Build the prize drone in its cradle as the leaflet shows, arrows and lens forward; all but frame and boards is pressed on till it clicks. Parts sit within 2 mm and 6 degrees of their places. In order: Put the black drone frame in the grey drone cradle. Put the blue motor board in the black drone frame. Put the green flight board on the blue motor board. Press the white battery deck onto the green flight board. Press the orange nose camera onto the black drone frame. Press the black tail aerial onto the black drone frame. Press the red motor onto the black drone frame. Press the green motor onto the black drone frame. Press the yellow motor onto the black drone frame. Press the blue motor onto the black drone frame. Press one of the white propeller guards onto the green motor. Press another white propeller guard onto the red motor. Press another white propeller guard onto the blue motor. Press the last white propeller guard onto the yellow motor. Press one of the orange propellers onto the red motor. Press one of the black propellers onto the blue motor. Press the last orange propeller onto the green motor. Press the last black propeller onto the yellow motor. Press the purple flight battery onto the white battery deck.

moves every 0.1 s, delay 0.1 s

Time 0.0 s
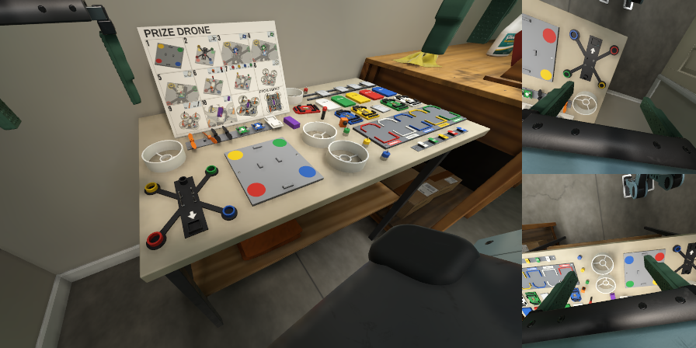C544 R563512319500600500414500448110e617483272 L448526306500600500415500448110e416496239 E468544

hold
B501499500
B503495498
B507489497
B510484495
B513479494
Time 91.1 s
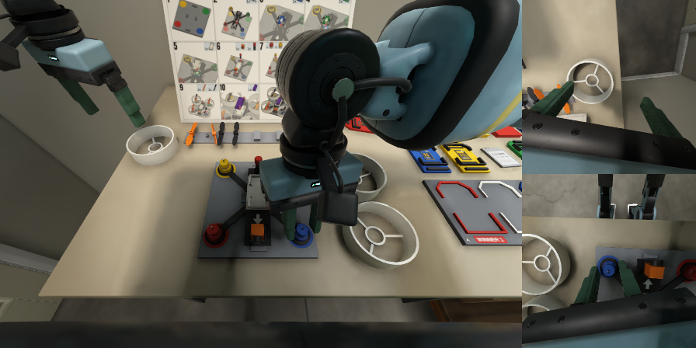C552 R518572279507597475403500475032e591524292 L430558332500600500406500535110e381517273 E500552

R511477511503502500500
R522488522505503501515
R532495530507505502500
R536497533509506501535
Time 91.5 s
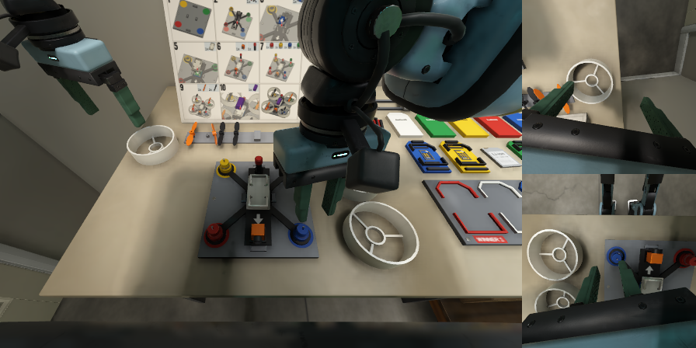C552 R525564286505598480402501478039e600522288 L430558332500600500406500535110e381517273 E500552

R537498535509505501500e533502482
R537498535509505501526e530500481
R537500535509506501500
R534503532508505501529
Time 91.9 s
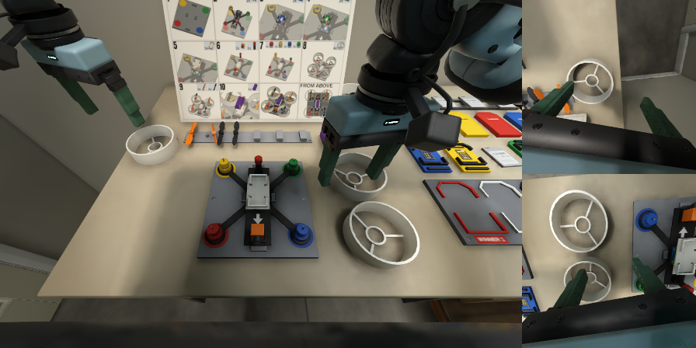C552 R542562301502600493401501487086e614523279 L430558332500600500406500535110e381517273 E500552

R522511521505503501500
R510516510503502501500
R503512503502501500500
R501505501
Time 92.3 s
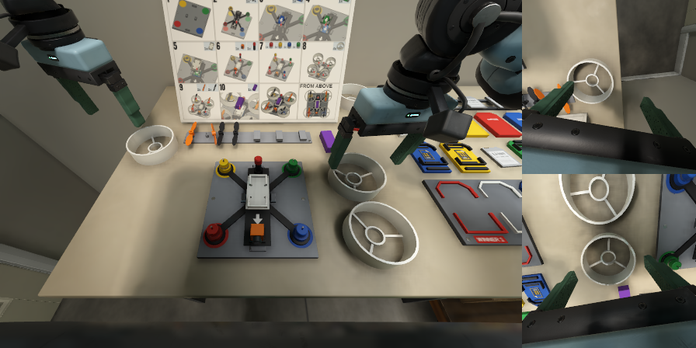C552 R550567308500600500400500492110e619527276 L430558332500600500406500535110e381517273 E500552

hold
hold
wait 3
R499501500
hold
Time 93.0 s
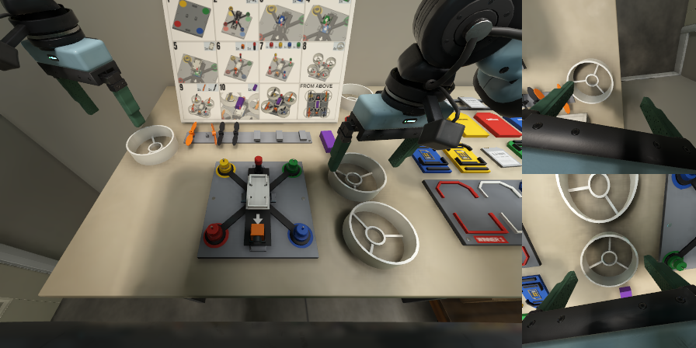C552 R550568309500600500400500492110e619528276 L430558332500600500406500535110e381517273 E500552

hold
hold
R500508499
R500515499
R500516500
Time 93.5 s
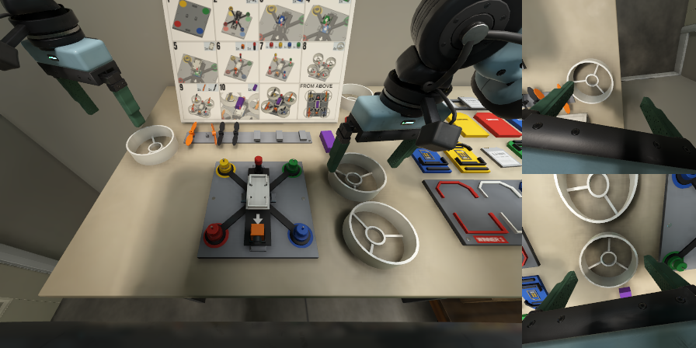C552 R550571308500600500400500492110e619529276 L430558332500600500406500535110e381517273 E500552

R500514500
R500509500
R500504500
hold
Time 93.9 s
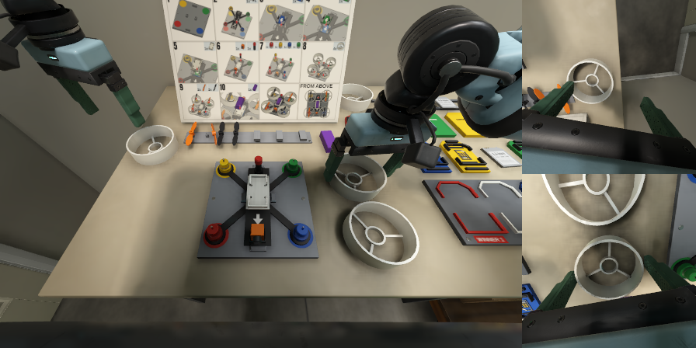C552 R550576309500600500400500492110e619531276 L430558332500600500406500535110e381517273 E500552

hold
R500500500499500500460
R500500500499500500460
R500500500500500500460
